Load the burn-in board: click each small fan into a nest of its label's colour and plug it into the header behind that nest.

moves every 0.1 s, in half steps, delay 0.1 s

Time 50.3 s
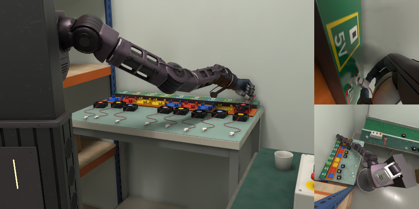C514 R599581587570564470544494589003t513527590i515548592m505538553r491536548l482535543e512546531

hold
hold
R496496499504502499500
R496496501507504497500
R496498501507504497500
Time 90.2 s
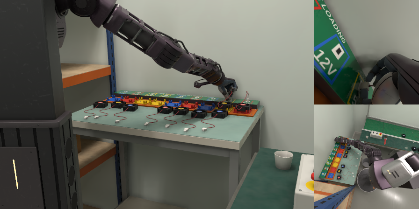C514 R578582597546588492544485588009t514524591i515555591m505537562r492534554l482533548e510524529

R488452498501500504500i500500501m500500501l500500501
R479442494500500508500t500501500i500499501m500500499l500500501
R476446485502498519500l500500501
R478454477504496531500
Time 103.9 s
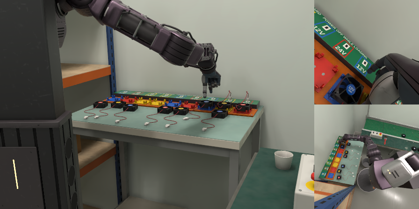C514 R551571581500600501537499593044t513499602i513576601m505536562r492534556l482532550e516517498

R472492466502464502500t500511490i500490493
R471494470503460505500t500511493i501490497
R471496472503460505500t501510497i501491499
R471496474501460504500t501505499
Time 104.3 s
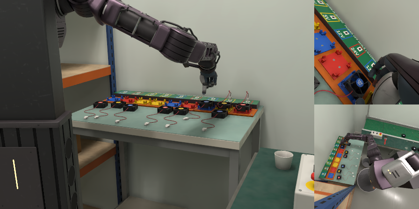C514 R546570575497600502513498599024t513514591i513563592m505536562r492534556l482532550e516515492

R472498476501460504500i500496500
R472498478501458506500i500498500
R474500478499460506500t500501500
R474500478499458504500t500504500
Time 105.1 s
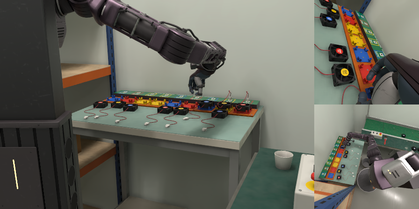C514 R535571565490600499458497591011t514522590i515554590m505536561r492534555l482533549e516516492

R471516474499460506500t500499501i499504502m500500501r500500501l500500501e516476511
R473522472497462504500e516476511
R473528474497470504500e510484510
R478534477498480502500i500501500e507490507
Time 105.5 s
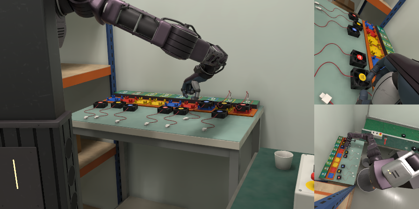C514 R530574559488599495435496576012t514522590i514557592m505537562r492534555l482533550e518512493

R485528485e504494503
R493516493
R496504497500500500500
hold
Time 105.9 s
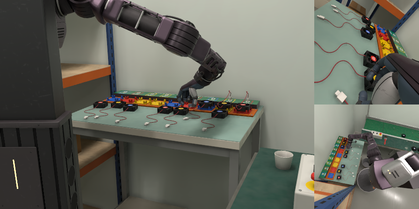C514 R527579557488599493431496572013t514521590i514557592m505537562r492534555l482533550e519511493

hold
R499506494500506500500
R498514487500514500500
R497520483500522500500
R497522483500528500500
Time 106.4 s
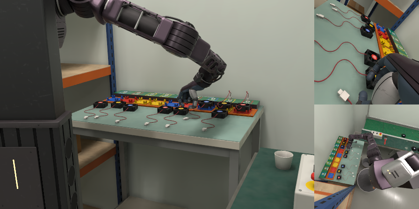C514 R527581555487599494435496576013t514521590i514557592m505537562r492534555l482533550e517512490

R497526483500530500500
R499528484500528500500
R498530487500518500500
R498530491
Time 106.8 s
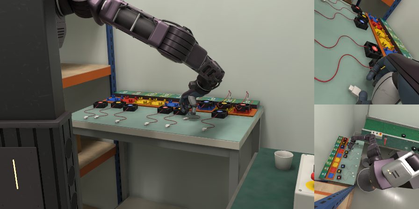C514 R528587552486599497451496587013t514521590i514557592m505537562r492534555l482533550e514516485

R497522495500502498500
R496514497
hold
hold
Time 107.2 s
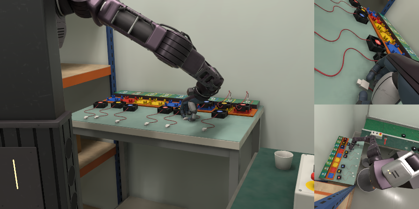C514 R527590551486599498453496588013t514522590i514557592m505537562r492534556l482533550e513518485

R498504502t501500501
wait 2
Rt501504501i501495500
R497502504
Ri501495500
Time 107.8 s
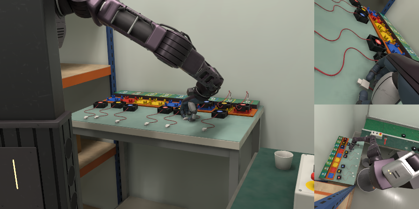C514 R528590550487599497453496588010t514523590i515554592m505537562r492534556l482533550e513517485

R497504504i500495500
Rt500504500i500495500
Rt500499500i500495500
Ri501495500
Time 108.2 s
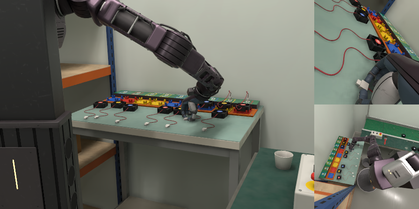C514 R528590551487599497453496588006t514524590i515548592m505537562r492534555l482533550e513518485

Rt500500501i500499499
Rt500503500i500498498r500500499
R498502502t500507499i501496497m500500498r500500497l500500498
R497492504t500507498i501494497m500500497l501500498
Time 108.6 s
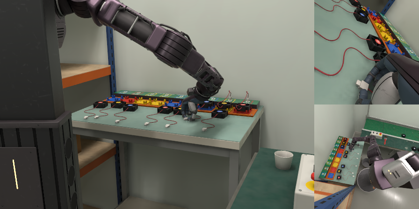C514 R528590550487599497453496588004t515525590i516547591m505537562r492534554l482533550e513518485

R497478505
R502456511503508496500t500507497i501492496m500500497r500500498l501501498
R507440514504516491500t501506498i502493497r500500498e510458471
R518436524507524485500t500503499i501495498m500500497r500500498l500500498e511456474
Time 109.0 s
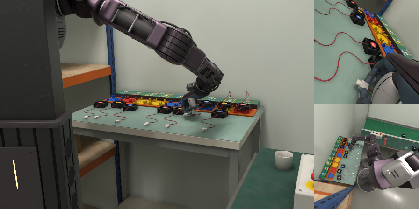C514 R529583552489599499458496591004t514526590i515547592m505537558r492534552l483534547e514513482

R528444534507528483500r500500498l500500498
R536460546510532482500m500500498
R537476548508532481500r499501499e503498507
R537488548506532479500l500501499e505502515
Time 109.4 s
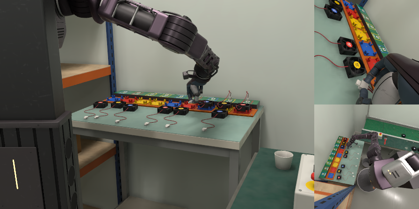C514 R536575561502600506477495597004t514526591i516547592m505537555r492534550l482534545e516507480

R535494548504532478500
R533496549504532478500
R529498549504530478500t501504498i501494497m500501499r500501499
R529498549504530478500t501505497i501493496l500500499
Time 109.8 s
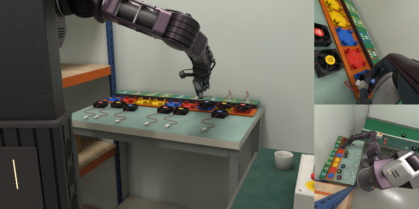C514 R543574570518598507497494600004t515526591i516547592m505537555r491535549l482535545e519506486

R529500549502532478500m500501498r500501498
R531502549500532478500t500507497i501492496
R532504551498532477500l500501499
R532506555498532477500
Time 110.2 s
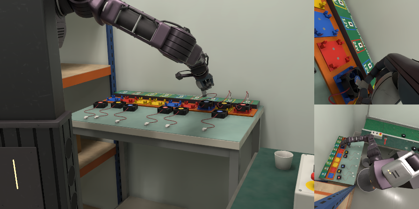C514 R550574580533594502518492598004t515526591i515547592m505538553r491536547l482535543e515519494

R533508558498532477500i502492495
R536510564497532477500
R538512567495530476500
R537518569494528480500
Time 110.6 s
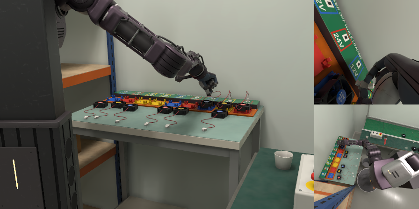C514 R558576592546588492537489592004t514526590i516547592m505538553r491536547l481536543e508530511

R536522566495522485500
R527522550496512489500
R516516532
R506510511
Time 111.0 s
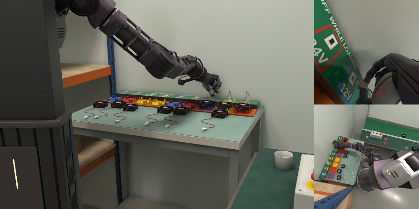C514 R564580603552584484546488588004t514526590i517547592m505538553r491536547l481536543e503532529

Rt501505498i500494497
R498500498t501503498i500496498
Ri500496498m500499501r500500501l501499501
Rm500499502
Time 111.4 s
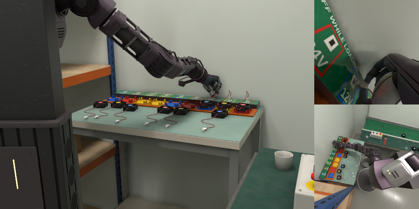C514 R564580603552584484546488588004t515526590i516547592m505538553r491536547l482535543e503532530

Rr500499502
hold
R500498498
hold
hold
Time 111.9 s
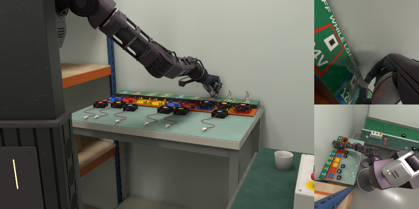C514 R565580603552584484546488588004t515526590i516547592m505537555r492535549l482534544e503532530

hold
hold
R498500500496496491500
R498500502491492482500
R498502502491492484500
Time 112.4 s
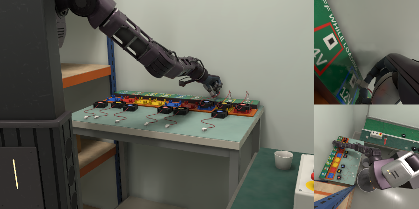C514 R565580603555582484544488589004t515526590i516547592m505537555r492535549l482534544e502532530

R498504502
hold
R496502499
R496500499
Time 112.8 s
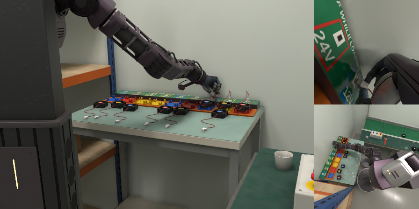C514 R565581604560578483541489591004t515526590i516547592m505537555r492535549l482534544e502533531

R496500499
hold
hold
hold
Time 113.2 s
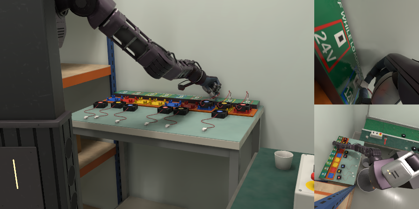C514 R565581604560578483541489591004t515526590i516547592m505537555r492535549l482534544e502533531

hold
R496500501
Rt499503499m500500501l500500501
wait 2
R496500501
